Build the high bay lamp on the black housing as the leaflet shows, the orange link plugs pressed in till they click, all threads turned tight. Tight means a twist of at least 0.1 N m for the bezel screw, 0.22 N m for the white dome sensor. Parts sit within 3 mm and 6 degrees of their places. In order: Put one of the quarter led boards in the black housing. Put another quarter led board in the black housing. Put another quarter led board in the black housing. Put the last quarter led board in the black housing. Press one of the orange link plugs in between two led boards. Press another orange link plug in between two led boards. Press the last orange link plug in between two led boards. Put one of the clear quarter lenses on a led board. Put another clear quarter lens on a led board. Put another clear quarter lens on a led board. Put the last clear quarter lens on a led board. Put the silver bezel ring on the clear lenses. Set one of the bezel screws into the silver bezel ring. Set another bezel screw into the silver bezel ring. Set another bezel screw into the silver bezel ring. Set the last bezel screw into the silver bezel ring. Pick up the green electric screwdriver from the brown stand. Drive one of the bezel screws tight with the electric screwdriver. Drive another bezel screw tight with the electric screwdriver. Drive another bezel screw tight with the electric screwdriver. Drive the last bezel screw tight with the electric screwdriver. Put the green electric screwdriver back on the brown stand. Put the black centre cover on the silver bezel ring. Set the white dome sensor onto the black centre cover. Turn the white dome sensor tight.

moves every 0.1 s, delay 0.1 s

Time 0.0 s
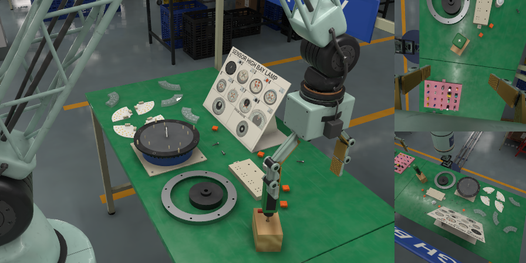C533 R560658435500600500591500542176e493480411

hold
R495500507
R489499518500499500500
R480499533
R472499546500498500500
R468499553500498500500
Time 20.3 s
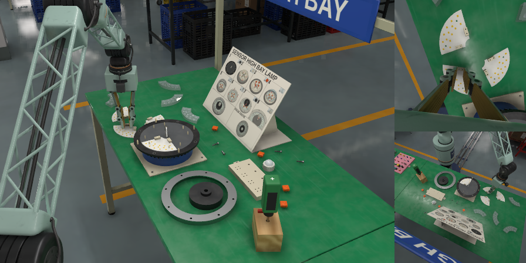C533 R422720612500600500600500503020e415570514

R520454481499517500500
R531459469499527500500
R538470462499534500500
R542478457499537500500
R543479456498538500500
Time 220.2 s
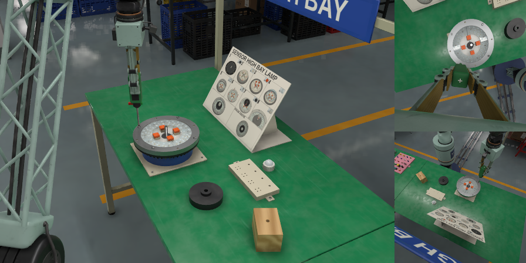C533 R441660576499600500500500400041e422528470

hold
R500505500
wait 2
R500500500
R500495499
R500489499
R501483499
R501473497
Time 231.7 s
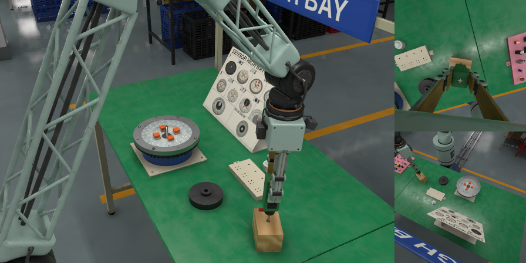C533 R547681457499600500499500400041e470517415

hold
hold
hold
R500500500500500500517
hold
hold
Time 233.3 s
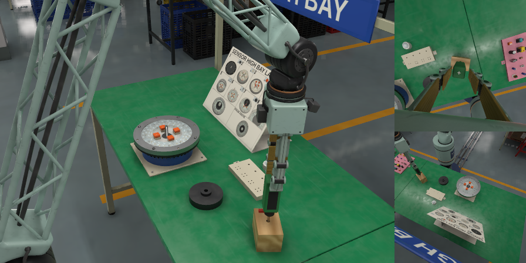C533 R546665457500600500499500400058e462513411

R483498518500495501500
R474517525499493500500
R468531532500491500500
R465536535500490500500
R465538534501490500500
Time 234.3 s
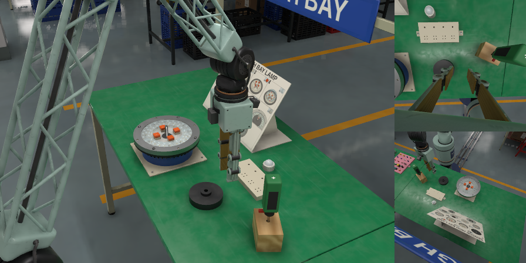C533 R517686486501600498529498404048e457517430

R471543529502492501500
R478545521502494501500
R487539512502496501500
R495526505
R500513501
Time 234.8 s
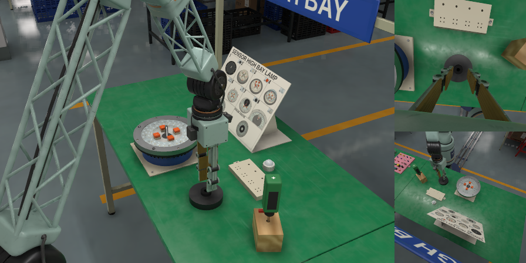C533 R503708500501600498542497409048e461526449

R500505499
hold
R500500500
hold
hold
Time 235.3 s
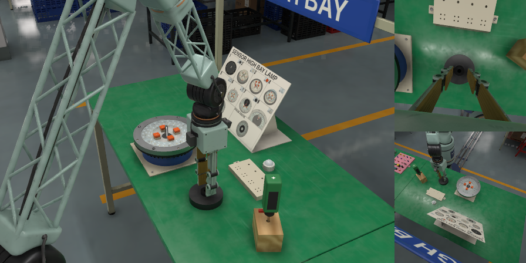C533 R503712500501600500542499409048e463528451

R499508501
R498514502500500500479
R499512501
hold
R500499500
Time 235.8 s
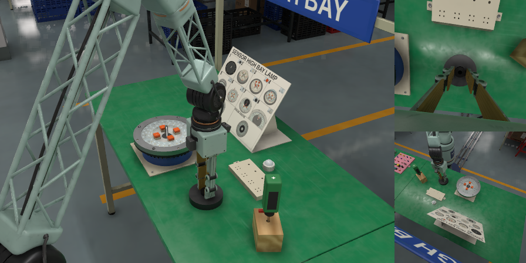C533 R503716500500600499542499409035e464530453

hold
hold
hold
R500500500500500500490
hold
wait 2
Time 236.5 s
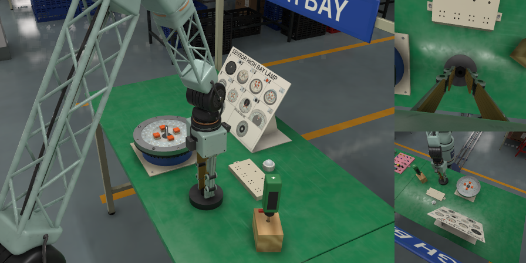C533 R503716500501600500542499409034e464530453

hold
R500487501500499500500
R499473502500498500500
R494459510500494500500
R489455520500489501500
R481459533499481501500
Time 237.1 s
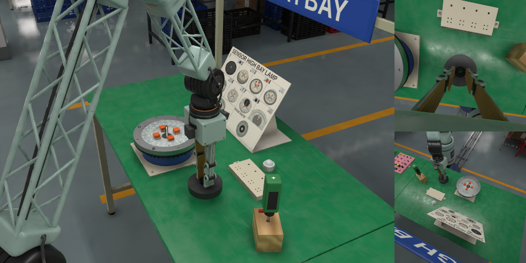C533 R501703503501600500548500412034e459525448

R476469544500474501500
R473478551500471501500
R472481552500470501500
R471483553501469501500
R471482553502469501500
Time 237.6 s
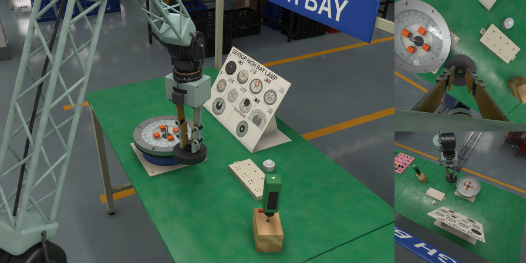C533 R488688527501600498584498445034e447522452

R472481552502470501500
R472482552502470502500
R472483552501470502500
R473486549501471501500
R478498541502477501500
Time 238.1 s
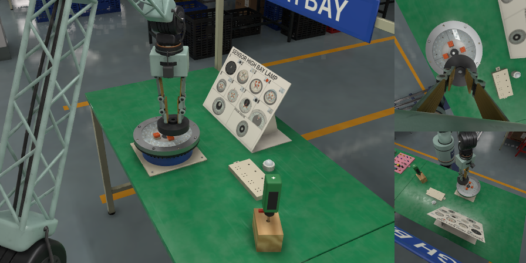C533 R473677555501600498600499499034e438527463

R484511530502483501500
R492519517502490501500
R496520507
R499514501
R500506500
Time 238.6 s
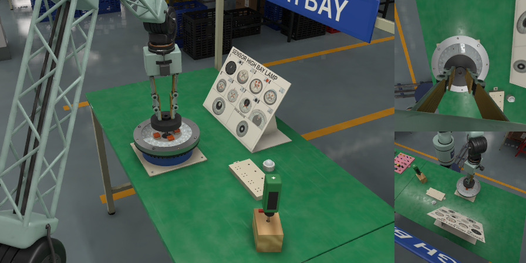C533 R467684566501600499598500520034e436533473

R500501500
hold
hold
R500500500500499500500
hold
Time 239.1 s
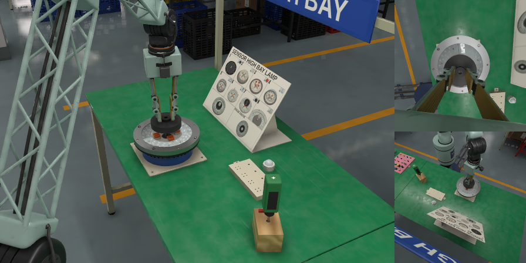C533 R467685566500600500598500520034e437533474

hold
hold
R500502501
R500504502
R500506502
R500505501
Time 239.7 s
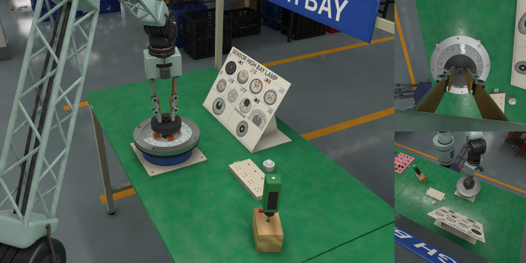C533 R467686567500600500598500521034e437534474

R500505500
R500505500
R500506500
R500505500
R500505500
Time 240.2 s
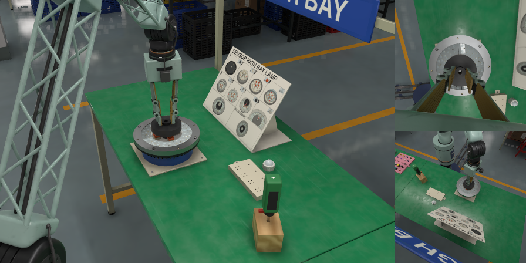C533 R467689567500600500598500521034e437535476

R500505499
R500506499
R500506500
R500506500
R500506500
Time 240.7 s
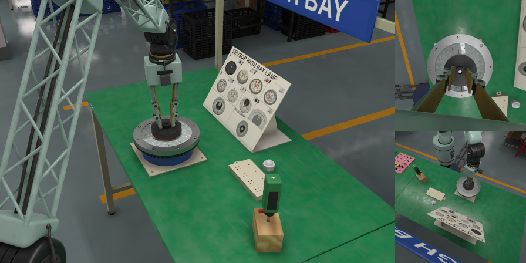C533 R467692567500600500598500521034e438536477

R500505500
R500505500
R500505500
R500506500
R500506500
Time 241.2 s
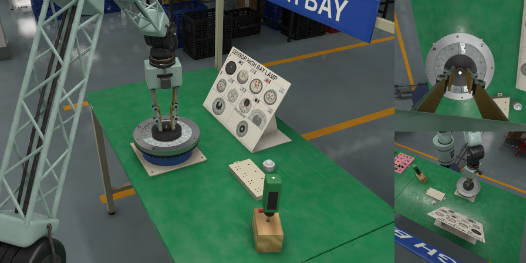C533 R467695567500600500598500521034e438537478

R500505500
hold
hold
R500500500
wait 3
R500500500500500500512
hold
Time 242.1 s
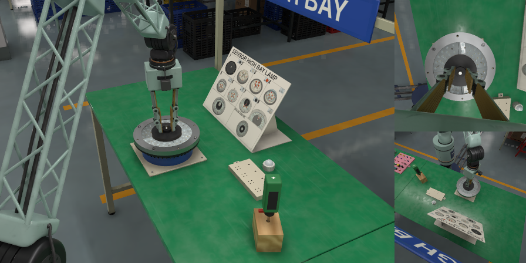C533 R467696566500600500598500521034e438538479

hold
hold
R500499500
R500490500
R501477500
R509470498500497500500
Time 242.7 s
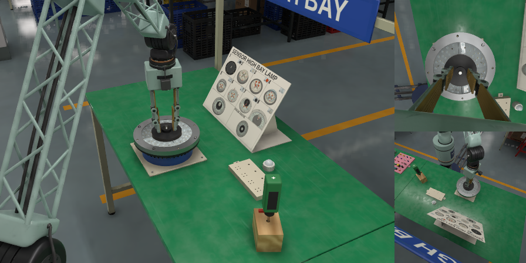C533 R467695566500600500598500521047e438537478

R520472495500493500507
R536485490500486500500
R550499486500480500500
R560511484499478500500
R562514483499477500500
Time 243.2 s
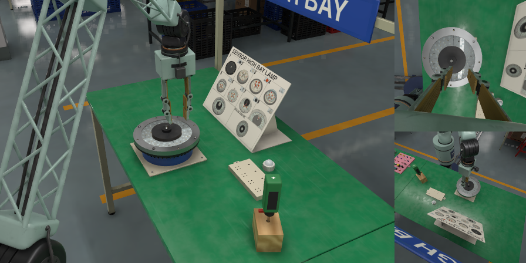C533 R482685563501600501592499540054e444534472

R562513482500476500500
R563513482500476499500
R563513482500476498500
R563513482500476498500
R564513482500476498500
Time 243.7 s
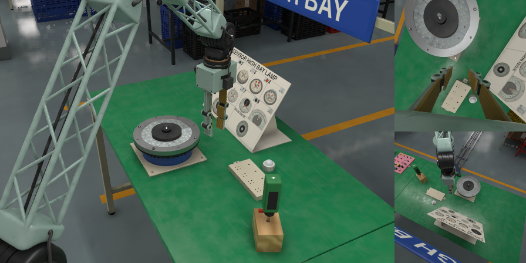C533 R515691553498600500566501576054e464540471

R563514483500476498500
R562514483500476498500
R562514483500477498500
R555520485500480498500
R545528488500483497500
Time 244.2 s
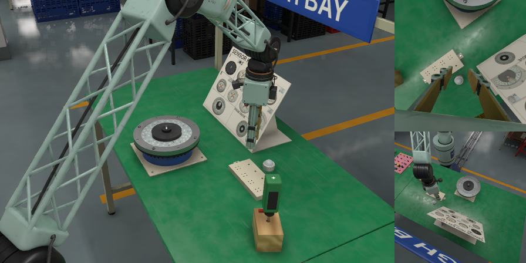C533 R548698544498600500526501597054e484551469

R528530493500489497500
R512526496
R502517499
R500508500500500498500
hold
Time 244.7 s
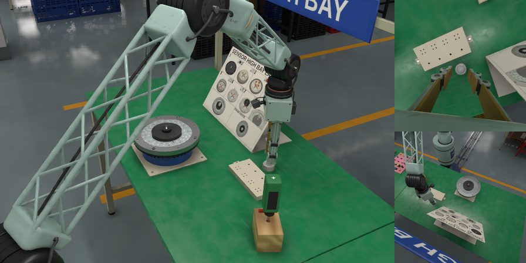C533 R562712540499600500509501600054e494560470

hold
hold
R500510501
R500519502
R500524502
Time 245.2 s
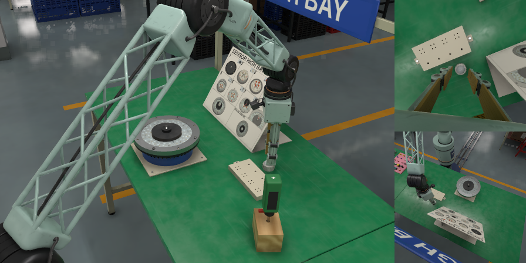C533 R561713540500600500509500600054e494561471

R500519501
R500511500
R500504500
hold
R500500500501500500479
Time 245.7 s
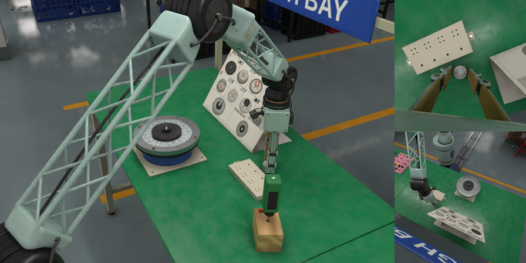C533 R561721540500600499509501600054e496565473

hold
R500499500500500500500
hold
hold
hold
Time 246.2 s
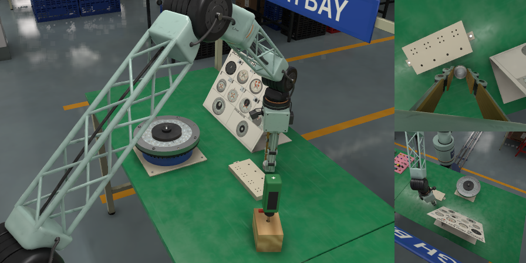C533 R561721540500600500509500600040e496564473

hold
R500500500500500500490
hold
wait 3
R499486500
R496472501500499500500
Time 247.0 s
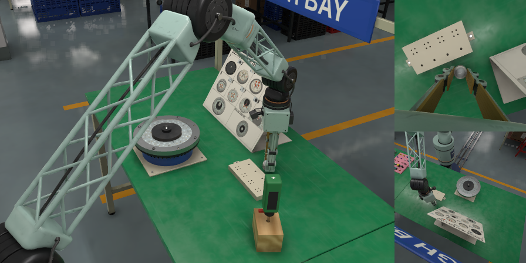C533 R561721540500600500509500600040e496565473

R483462505500494500500
R469464509500489500500
R453469513499485500500
R444477515499481500500
R439482517499479501500
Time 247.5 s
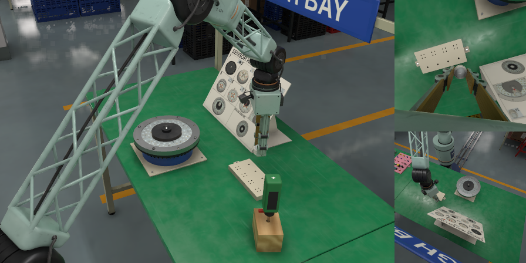C533 R549704544501600501494499600040e484552470

R439482517499479502500
R439481517499479502500
R439482517499479502500
R439481516499479502500
R439482517500479502500
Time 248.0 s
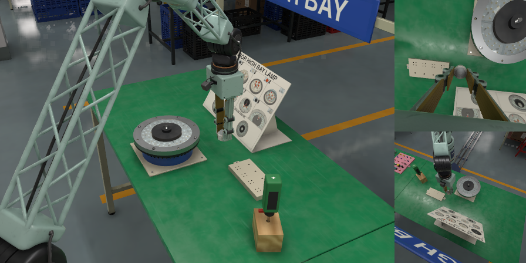C533 R517694553502600500456501590040e464541472

R439482517499480503500
R439481517499480502500
R440482517500479502500
R442485516500480502500
R452495514500484502500
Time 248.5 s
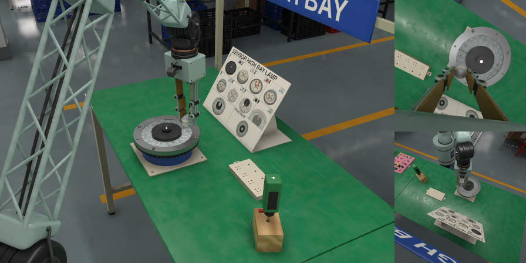C533 R484684562502600500425502567040e444534472

R463508511500488502500
R479519506500492502500
R491522502
R499516501
hold
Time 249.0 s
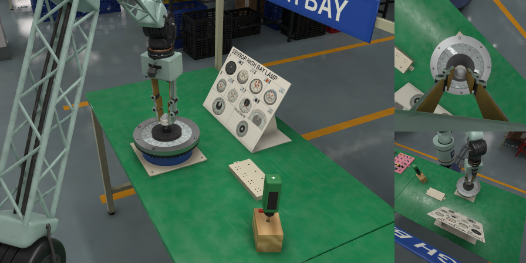C533 R467688567501600499414501550040e437535476

R501500500
hold
hold
hold
hold
R499502499500500501500
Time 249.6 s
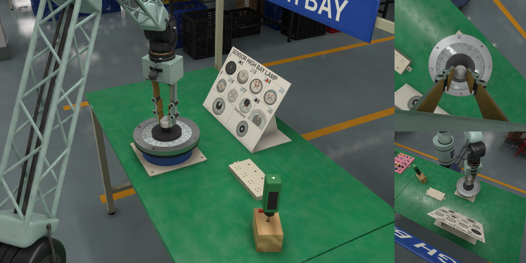C533 R467690567501600500414500551040e437535476

R499504499
R500505500
R500505500
R500505500
R499504500
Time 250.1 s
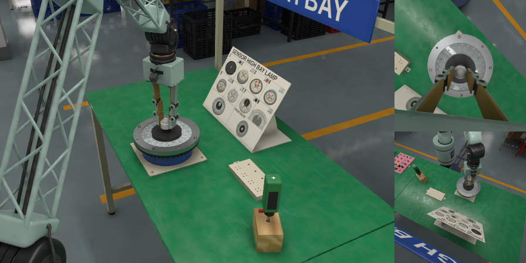C533 R467692567500600500414500551040e438536477

R499503500
R500500500
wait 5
R499501500500517500500
R499501500500534500500
R499501500500541500500
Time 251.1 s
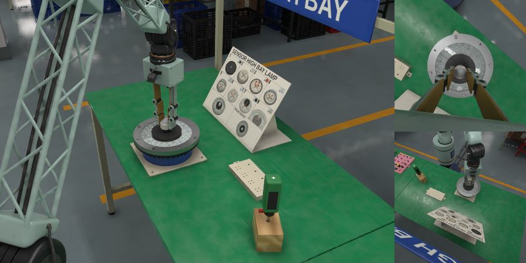C533 R467692567500600500424500565040e438536477

R499501500500542500500
R499501500500535500500
R499501500500524500500
R499501501500516500500
R499501501500514500500
